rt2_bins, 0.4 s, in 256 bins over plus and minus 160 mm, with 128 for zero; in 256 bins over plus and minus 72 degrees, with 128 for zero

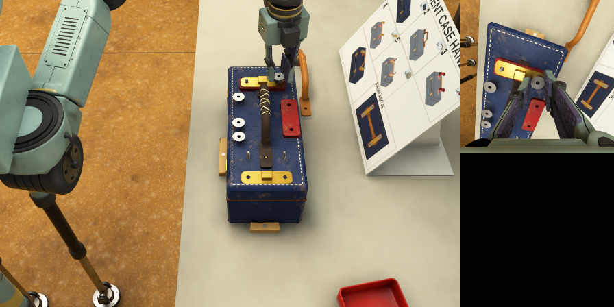R 676 214 972, 0 0 -100, 98 21 0, 22. Base. Camera 521 -524 1639, 4 62 -78, 100 -8 -1

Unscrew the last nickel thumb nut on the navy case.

0 128 127 128 129 128 199 186 128 128 128
